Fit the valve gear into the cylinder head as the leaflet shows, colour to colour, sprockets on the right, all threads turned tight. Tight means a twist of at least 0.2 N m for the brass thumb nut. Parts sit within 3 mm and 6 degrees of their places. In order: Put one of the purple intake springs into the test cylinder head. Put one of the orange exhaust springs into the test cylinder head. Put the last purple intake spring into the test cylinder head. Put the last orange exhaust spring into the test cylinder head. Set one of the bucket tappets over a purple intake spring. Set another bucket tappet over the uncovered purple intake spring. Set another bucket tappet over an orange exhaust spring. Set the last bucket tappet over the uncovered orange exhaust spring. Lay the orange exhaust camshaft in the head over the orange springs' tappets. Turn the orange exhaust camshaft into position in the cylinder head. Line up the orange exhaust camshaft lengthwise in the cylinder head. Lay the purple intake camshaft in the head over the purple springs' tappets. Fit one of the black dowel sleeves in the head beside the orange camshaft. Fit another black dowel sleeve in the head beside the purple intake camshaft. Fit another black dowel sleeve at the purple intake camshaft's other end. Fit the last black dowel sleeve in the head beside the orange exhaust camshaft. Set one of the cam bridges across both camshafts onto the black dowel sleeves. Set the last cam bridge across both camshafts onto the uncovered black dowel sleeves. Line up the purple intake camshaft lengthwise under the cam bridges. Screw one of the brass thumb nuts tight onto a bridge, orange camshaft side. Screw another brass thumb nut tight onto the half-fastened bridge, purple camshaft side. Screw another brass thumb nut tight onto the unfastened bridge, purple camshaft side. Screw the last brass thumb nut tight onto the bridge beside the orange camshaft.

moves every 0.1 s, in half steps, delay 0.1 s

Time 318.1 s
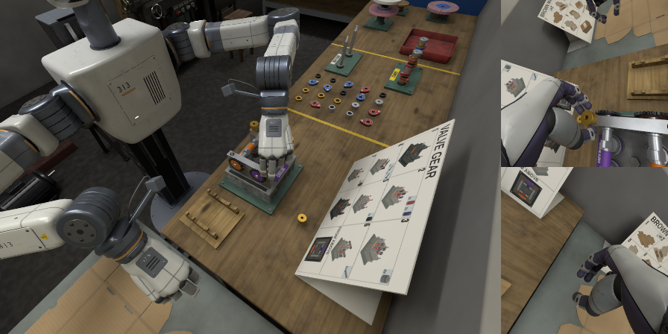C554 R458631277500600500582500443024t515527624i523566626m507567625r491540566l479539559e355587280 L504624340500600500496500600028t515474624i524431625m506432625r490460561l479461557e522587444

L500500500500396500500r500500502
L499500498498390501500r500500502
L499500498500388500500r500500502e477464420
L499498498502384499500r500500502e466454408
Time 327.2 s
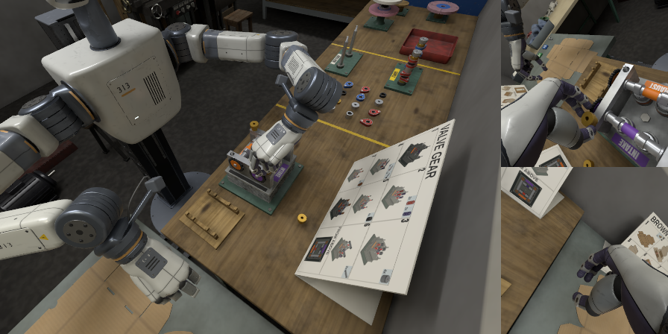C554 R458631277500600500582500443024t515527624i523566626m507567625r491540566l479539559e355587280 L504624340500600500587500550024t514473624i524431626m505437624r490457556l478459551e518594426

L501502502503410501500
L501500502501404502500m500503499
L498500501500402500500e506460557
L498500501500404500500m499504499
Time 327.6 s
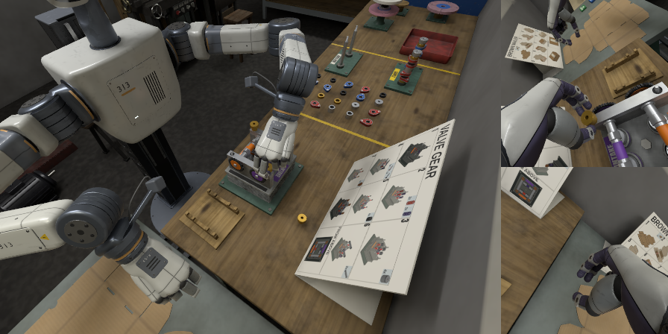C554 R458631277500600500582500443024t515527624i523566626m507567625r491540566l479539559e355587280 L504624340500600500541500591024t514473624i524431626m506436625r490457556l478459551e522591440

L498500501500406500500m499505498
L500500500500404500500
L500500500500404500500m500506498
L500500500500416500500m500506498
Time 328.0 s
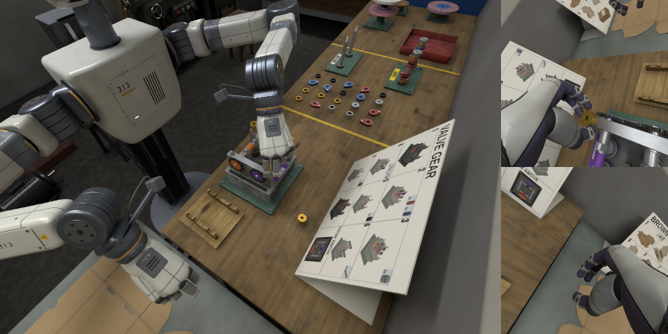C554 R458631277500600500582500443024t515527624i523566626m507567625r491540566l479539559e355587280 L504624340499600500476500597023t514473624i524431626m505438624r490457556l478459551e521582445

L498500501499436498500e489468468
L499504503501464497500m500506498
L499506503
L499504503502496499500m500506497
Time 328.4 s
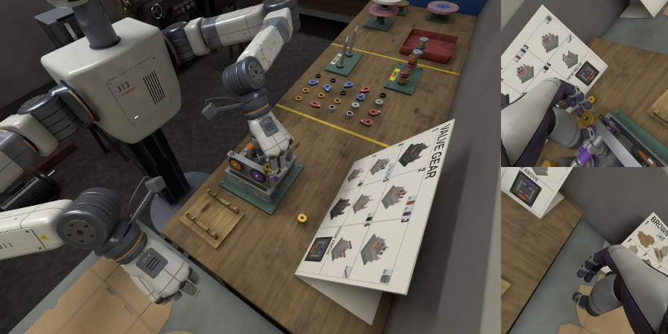C554 R458631277500600500582500443024t515527624i523566626m507567625r491540566l479539559e355587280 L504624340500600499442501582023t514473624i524431626m505439624r490457556l478459551e519576440

Lm500506497
hold
Lt501496500i500506499m501499501r500503510l501502509
Li500506500m501497502
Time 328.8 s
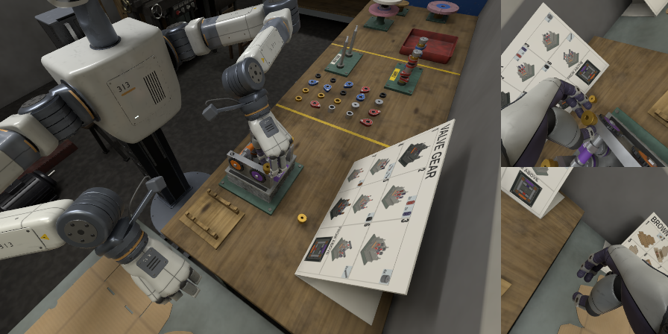C554 R458631277500600500582500443024t515527624i523566626m507567625r491540566l479539559e355587280 L504625340500600499442501581022t514473624i524431626m506440623r490457556l478459551e519576440

Lt501501501i500506500m501497502
L497502499t501500500i499500500
Lt501486496i499507498m500506498r500500499l500500499
Lt503472490i498513495m499513494r500500497l500500497
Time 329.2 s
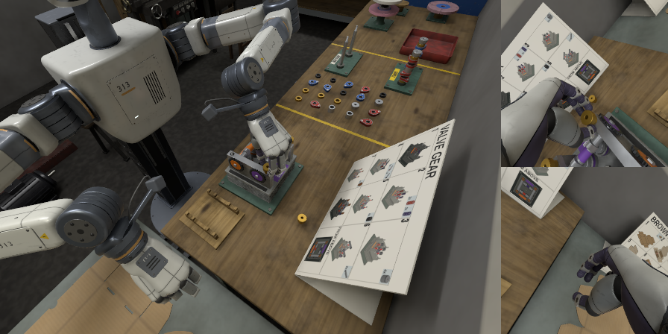C554 R458631277500600500582500443024t515527624i523566626m507567625r491540566l479539559e355587280 L504624340500600499441501581021t515472625i524435626m507436625r490460566l479461560e519576439

L500500500500506500500
L500500500500526500500t503476491i498512496r500500497l501500497
L500500500500548500500r500500497
L500500500500572500500t502474490i498513496m500512495l501499498
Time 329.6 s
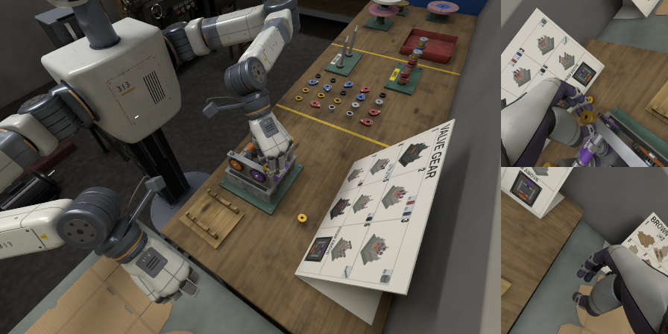C554 R458631277500600500582500443024t515527624i523566626m507567625r491540566l479539559e355587280 L504625341500600500451500587016t517469624i524437625m506438624r490460562l479461556e520577440

L499500498500588500500t500471488i498516494m500513494r500500497l500500498
L499500498500594500500t499469486i498518493m500515493l500500498
L497500499498592501500t495468485i497519493r500499497l500500498
L496498500498582501500t493468485m500512494l500499498e502534481
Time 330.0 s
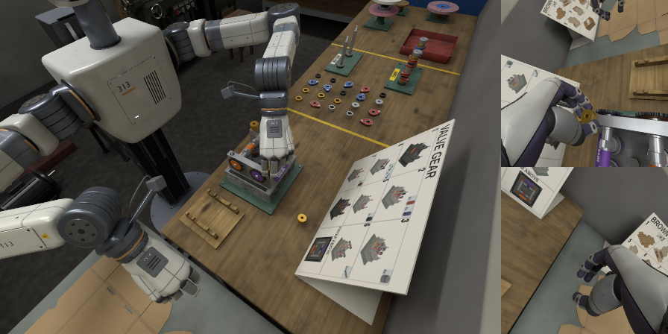C554 R458631277500600500582500443024t515527624i523566626m507567625r491540566l479539559e355587280 L505625340500600500509500600014t524467624i524436625m506441624r490460559l479460554e521584445

L491498500500566500500t491468485i497520492m500510495
L489498501500540500500
Lt489468485i499521492m500508496r499499499l500499499
hold
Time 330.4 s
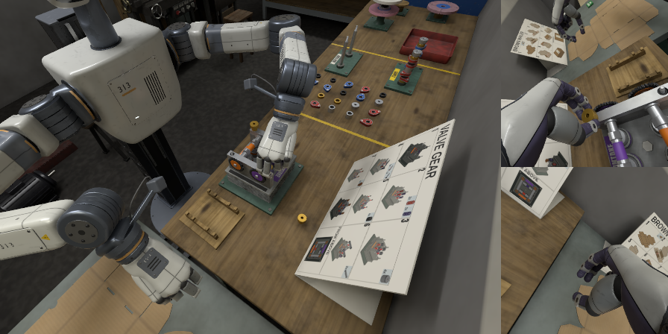C554 R459631277499600500582500443024t515527624i523566626m507567625r491540566l479539559e355587280 L505625340499600499544501590013t525467624i523435625m506443623r490459557l479459552e522590441

Lt488468484r500499499
hold
Lt495484495i498510497m500504498
Lt500501500i499500500m500501500
Lt500502500i500498500m500498500
Lt499504500i500496500m500496500
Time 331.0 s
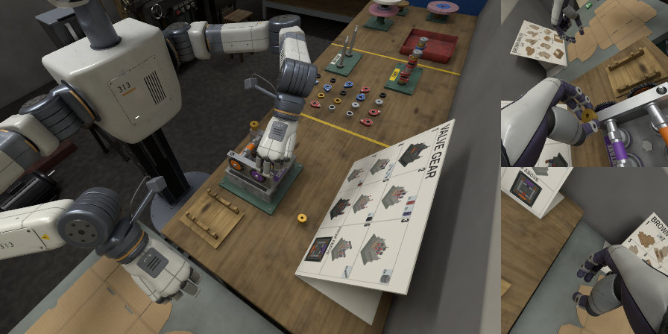C554 R458631277499600500582500443024t515527624i523566626m507567625r491540566l479539559e355587280 L505625340500600499545501589015t525468624i525434626m505443624r490458556l478459551e522590441

Lt499503500i500496500m500495500
L493500504502502499500i500498500
Li500501500m501499500
Lm501500499
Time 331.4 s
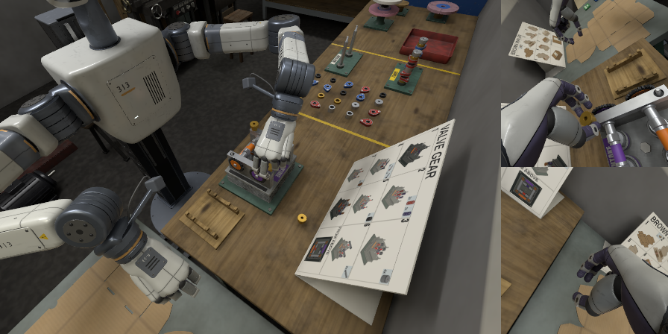C554 R458631277500600500582500443024t515527624i523566626m507567625r491540566l479539559e355587280 L504624340500600499546501589023t524472624i525431626m504437624r490458556l478459551e522590441

L503500501500488500500m501501499
L501500502500466500500
L501500502502442499500
L501500502502422499500e496452520
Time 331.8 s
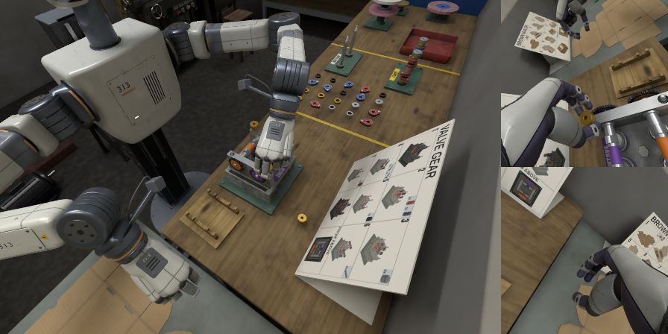C554 R458631277500600500582500443024t515527624i523566626m507567625r491540566l479539559e355587280 L504625340500600499532501595022t524472624i525432625m506436624r490458556l478459551e522589442

L500500500500410500500m500503500
L500498500497408499500m499503499
L500498500499412498500
L499498498500424500500m499503499
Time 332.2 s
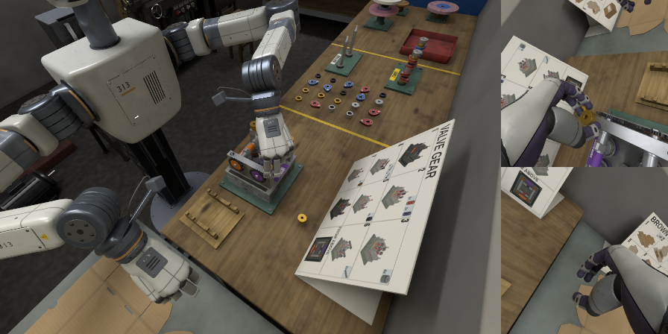C554 R458631277500600500582500443024t515527624i523566626m507567625r491540566l479539559e355587280 L504625340500600499471501596022t524472624i525432625m505437624r490458556l478459551e521580445

L497500499500442500500e490474469
L498500501500470500500
hold
Lm501502499
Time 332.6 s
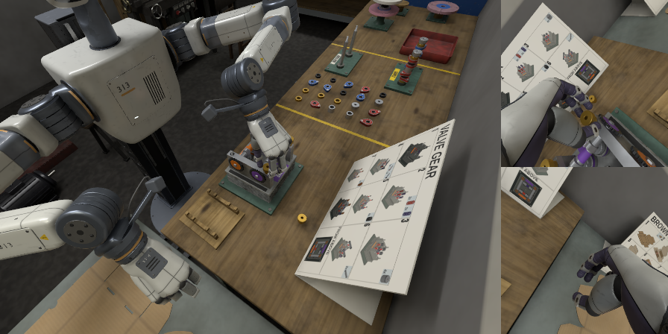C554 R458631277500600500582500443024t515527624i523566626m507567625r491540566l479539559e355587280 L504625340500600500441501581022t524472624i525432625m504438624r490458556l478459551e519575440

L500500500t491498501i498506500m502497502r500502510l501502508
hold
Lt492497500i499506500m501497501
Lt498496499i500502499m500501499
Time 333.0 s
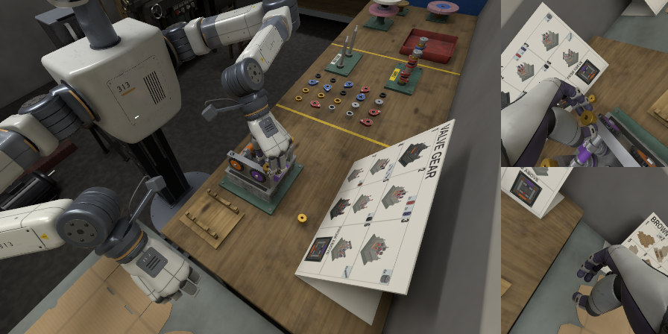C554 R458631277500600500582500443024t515527624i523566626m507567625r491540566l479539559e355587280 L504625340500600500442500581021t517471625i524436626m506435625r490460565l479461558e519575439

Lt502484495i499508497m500508497r500499498l500500499
Lt504473490i498513495m499513495r500500497l500500497
L500500500500510500500t504468486i497516494m499514494
L500500500500532500500t503475490i498513496m500511496r500500497l501500497
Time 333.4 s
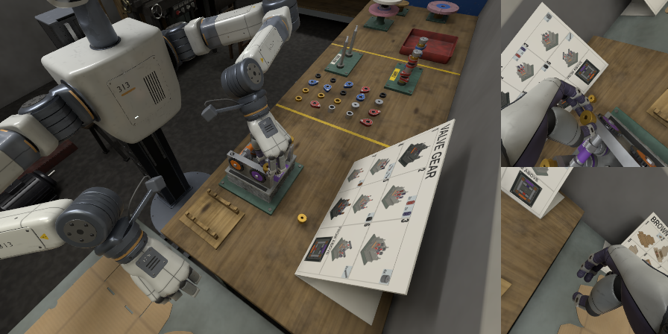C554 R458631277500600500582500443024t515527624i523566626m507567625r491540566l479539559e355587280 L504625340500600500442500582016t517469624i524437625m506437624r490460564l479461557e519575439

L503500501500556500500t503476491r500500497
L500500500500578500500m500510496l500500498
L499500498500588500500t499475490i497515495m500510496r500500497l500500498
L497500499498584501500t497472488i497518493m500511495l500500498e506530508
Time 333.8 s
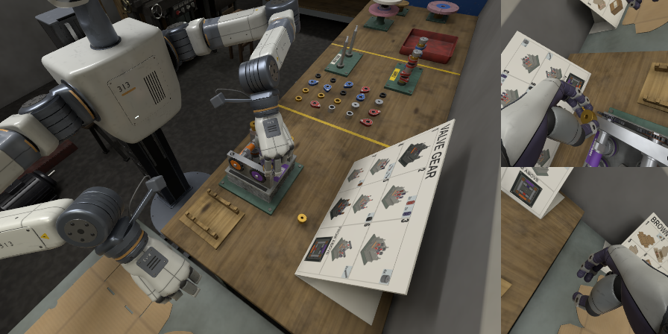C554 R458631277500600500582500443024t515527624i523566626m507567625r491540566l479539559e355587280 L504625341500600500473500596015t523468624i524436626m506439624r491460561l479460555e521579444

L496498500498570501500t494470486i497520492m500511495r500499497l500499498
L496498500500542500500t493469485i497520492m500512494l500499498
L494498501500518500500t491469486m500511495r499499498
Lm500509495r499499499l500499499
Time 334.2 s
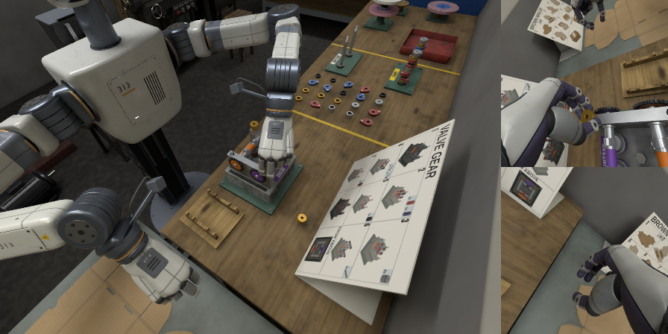C554 R458631277499600500582500443024t515527624i523566626m507567625r491540566l479539559e355587280 L505625340500600499520501598011t528466623i524437625m505442623r491459557l479460552e522585445

L495498503
Lt488470486r500498499l500499499
Lt495485495i498510497m501505498r500499500
Lt501500500i500501500m501500500r500501500l500501500
Lt500502500i500498500m500498500
Lt499504500i500496500m500496500
Lt495508500i500493499m500492500r500500502l501500501
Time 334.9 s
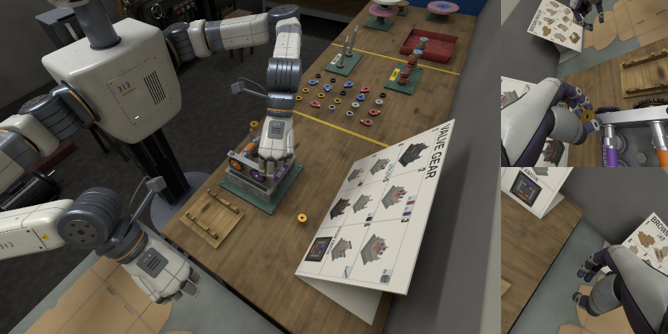C554 R458631277500600500582500443024t515527624i523566626m507567625r491540566l479539559e355587280 L505625340500600499521501598014t529467623i524435626m505441624r490459557l478459551e522585445

Lt490509501m501490501r500500504l501501503
Lt490506501i500498500m501491501
Lt492502501m501497501r500501506l500501506
L506490495500498500500
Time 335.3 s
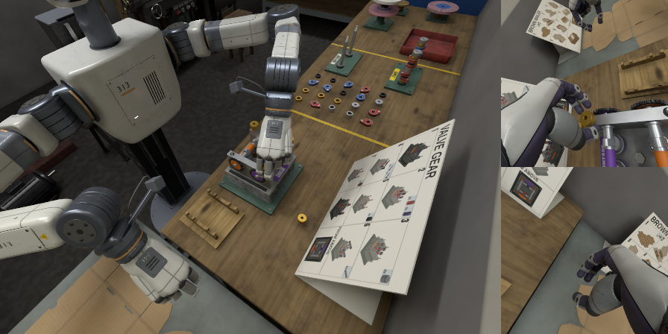C554 R458631277500600500582500443024t515527624i523566626m507567625r491540566l479539559e355587280 L504625340500600499521501598031t520476624i524429625m506430625r490459560l479460554e522585445

L514470487500496500500t498500500r500500504
L532464471502490499500t499502500i500498500m500499500r500500502l500500502
L558476450502484499500t499502500
L570504439500480500500r500500501
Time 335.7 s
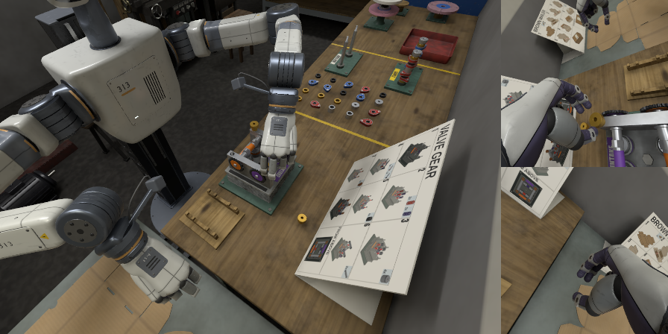C554 R458631277500600500582500443024t515527624i523566626m507567625r491540566l479539559e355587280 L507620338500600499518501598032t516476624i524430625m506430625r490460565l478461559e521583442

L567536441500478500500e492512451
L555566453500476500500e494522461
L541586466499478498500e497528470
L532598473499478498500
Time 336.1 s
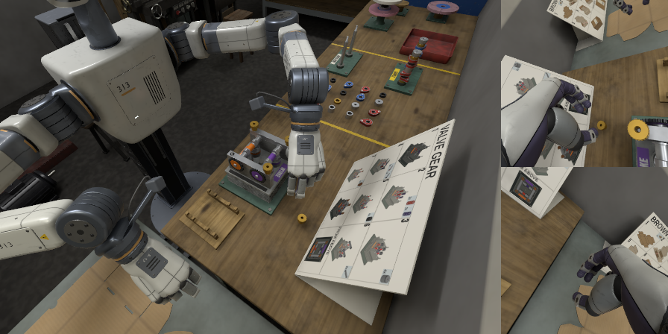C554 R458631277500600500582500443024t515527624i523566626m507567625r491540566l479539559e355587280 L520625326499600500503500600034t516478625i524428625m506429625r490460566l478461559e519585431

L528600475499480498500
L523590480500482500500
L514574489
L506548495499494498500
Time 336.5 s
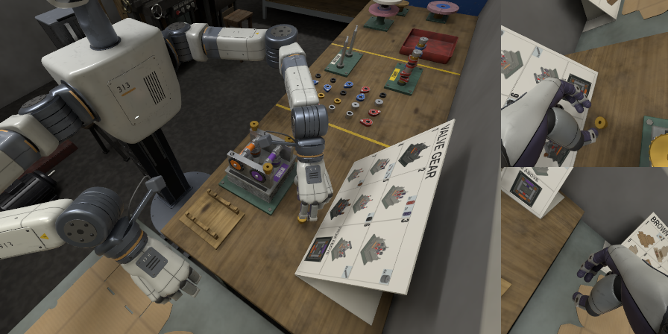C554 R458631277500600500582500443024t515527624i523566626m507567625r491540566l479539559e355587280 L526645321500600500489500599034t515478625i524428625m506429625r490460566l478461559e519593427

L502522499
hold
hold
L500516500
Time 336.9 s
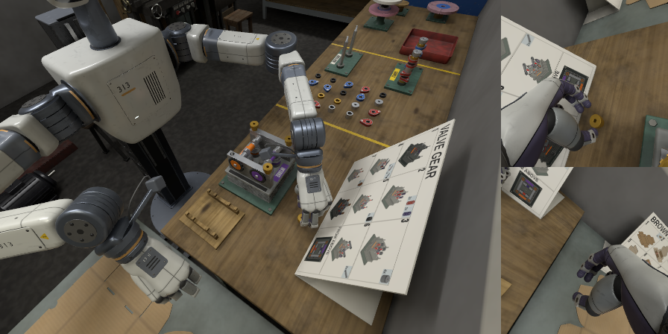C554 R458631277500600500582500443024t515527624i523566626m507567625r491540566l479539559e355587280 L527651320500600500486500599034t515478625i524428625m506429625r490460566l478461559e518596426

L500534500e499512498
L498542501e499516498
L500534500e499514498
L500520500e499508498
